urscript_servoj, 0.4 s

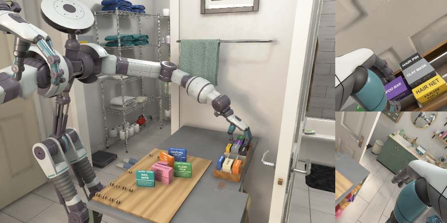R joints 3 77 65 119 90 -107 19, 406 -563 1390, 0 0 -100, 100 0 0, 119, tips 21 -14 152, 30 130 154, 6 130 155. L joints 96 40 -101 68 67 -37 34, 916 289 889, 1 1 -100, -99 14 -1, 46, tips 21 -25 153, 33 -91 154, 9 -93 154. Torso joints 525. Base. Camera 951 -1081 1490, -31 90 -29, 95 32 -1
servoj([0.0585, 1.3524, 1.1392, 2.0820, 1.5748, -1.8623, 0.3270]) # right
rq_move(0) # right
set_thumb([0.021, -0.014, 0.152]) # right
set_index([0.030, 0.130, 0.154]) # right
set_middle([0.006, 0.130, 0.155]) # right
servoj([1.6673, 0.7012, -1.7579, 1.1839, 1.1761, -0.6438, 0.5913]) # left
rq_move(156) # left
set_thumb([0.021, -0.025, 0.153]) # left
set_index([0.033, -0.091, 0.154]) # left
set_middle([0.009, -0.093, 0.154]) # left
set_torso([0.525])
set_base([0.000, 0.000, 0.0000])

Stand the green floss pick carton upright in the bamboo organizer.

servoj([0.0564, 1.3506, 1.1370, 2.0820, 1.5731, -1.8611, 0.3257]) # right
servoj([1.7342, 0.7368, -1.7562, 1.2909, 1.2127, -0.7094, 0.5627]) # left
rq_move(154) # left
set_middle([0.009, -0.091, 0.154]) # left
set_torso([0.526])
set_base([0.000, 0.000, 0.0004])
